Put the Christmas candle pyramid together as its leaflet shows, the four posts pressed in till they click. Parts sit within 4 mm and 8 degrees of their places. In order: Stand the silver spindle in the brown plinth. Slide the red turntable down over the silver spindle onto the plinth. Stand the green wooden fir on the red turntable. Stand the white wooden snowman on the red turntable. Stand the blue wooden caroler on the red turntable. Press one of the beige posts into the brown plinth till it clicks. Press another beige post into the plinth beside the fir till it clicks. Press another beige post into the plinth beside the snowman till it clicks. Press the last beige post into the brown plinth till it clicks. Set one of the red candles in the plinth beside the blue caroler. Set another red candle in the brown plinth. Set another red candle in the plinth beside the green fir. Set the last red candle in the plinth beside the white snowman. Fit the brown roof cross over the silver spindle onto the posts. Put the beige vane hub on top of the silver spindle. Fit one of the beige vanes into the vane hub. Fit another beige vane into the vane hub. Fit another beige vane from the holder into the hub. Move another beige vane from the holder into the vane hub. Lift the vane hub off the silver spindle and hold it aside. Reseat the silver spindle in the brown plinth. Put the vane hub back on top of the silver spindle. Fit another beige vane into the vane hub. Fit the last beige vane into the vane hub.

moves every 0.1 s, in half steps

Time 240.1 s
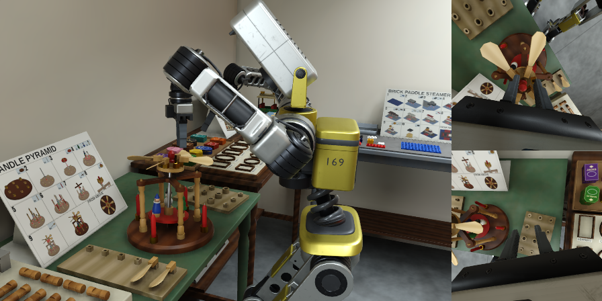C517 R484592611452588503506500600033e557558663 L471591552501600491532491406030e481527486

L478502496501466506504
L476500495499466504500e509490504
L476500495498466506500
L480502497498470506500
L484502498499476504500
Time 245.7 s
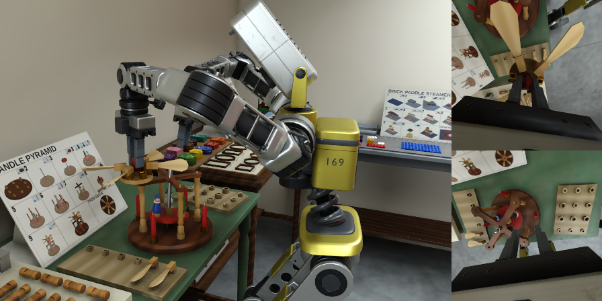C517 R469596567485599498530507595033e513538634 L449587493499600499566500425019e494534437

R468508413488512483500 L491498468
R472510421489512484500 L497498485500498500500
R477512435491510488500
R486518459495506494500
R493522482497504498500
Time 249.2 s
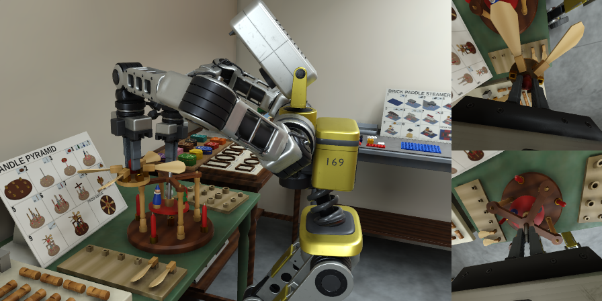C517 R463605549495599490540511591011e500543618 L448586489499600499567500425019e495536435

R500496500
hold
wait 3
R500498500501500498500
R498498499504498498500
R500500497507498498500
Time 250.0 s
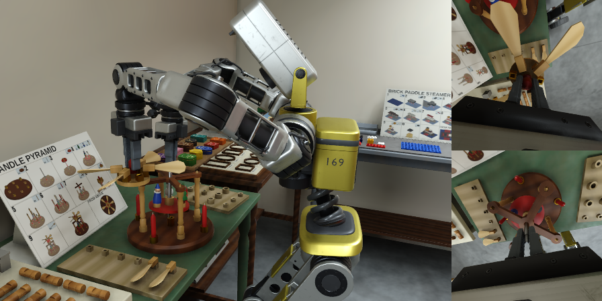C517 R463605549496600491540509591011e500543617 L448586490499600499567500425019e495536435

R500500497507498498500
R498498496505498496500
R500498497505498496500
R500498497506498499500
R498498499506498499500
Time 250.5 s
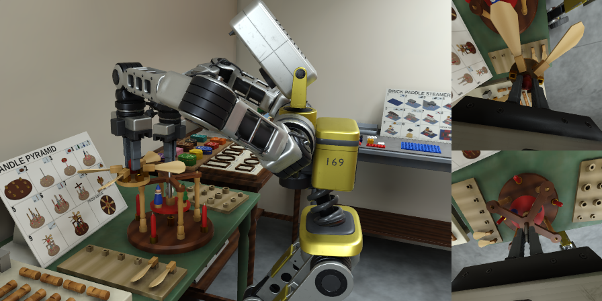C517 R463605548499600497538503592011e498543613 L448587489499600499567500425019e495536435

R498500499504500498500
hold
hold
hold
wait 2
R500500500501500498500
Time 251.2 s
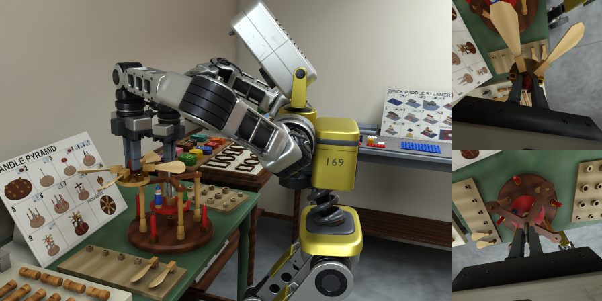C517 R462605548500600499538501592011e498543611 L448586490499600499567500425019e495536435

hold
R500504500
R500506500
R500508500
R500508500
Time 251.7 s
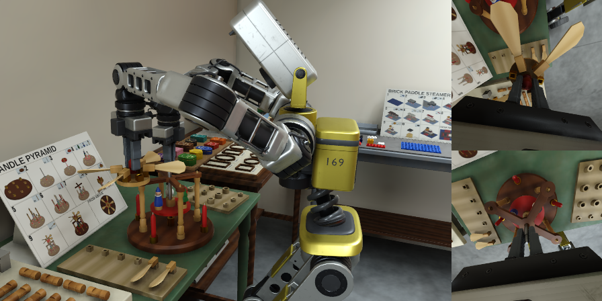C517 R462606548500600500538500592011e497543611 L448586489499600499567500425019e495536435

R500510500
R501512498
R501514498
R500516500
R500516500
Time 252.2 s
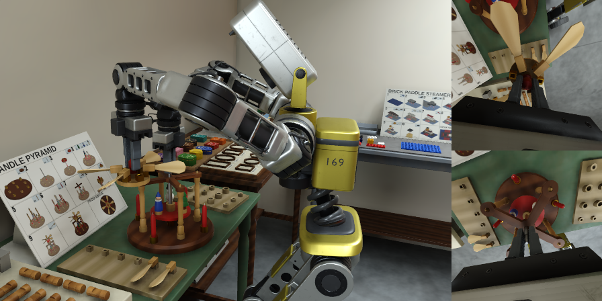C517 R462611548500600500538500592011e497545611 L448586489499600499567500425019e495536435

R500514500500500500500
hold
hold
hold
R500500500500500500517
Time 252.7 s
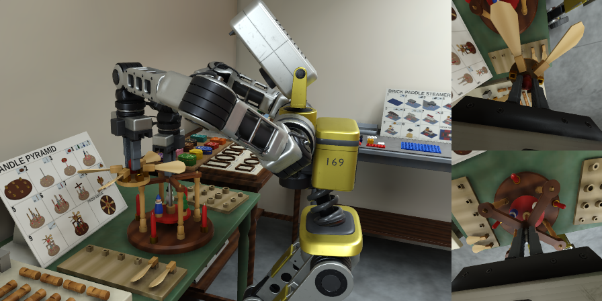C517 R462612548500600500538500592013e496546611 L448586489499600499567500425019e495536435

hold
hold
hold
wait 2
R500484500
R500466500
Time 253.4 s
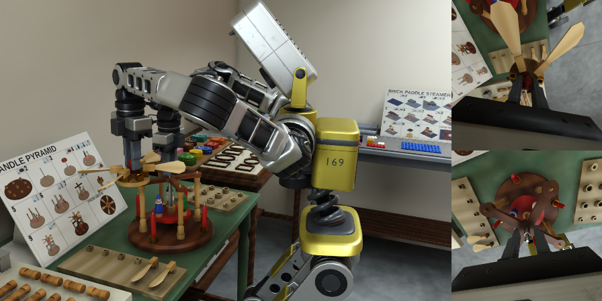C517 R462611548500600500538500592028e496545611 L448587490499600499567500425019e495536435

R500448500
R502436501
R506438509
R511448518500500500503 L500500503
R520466533 L505500516
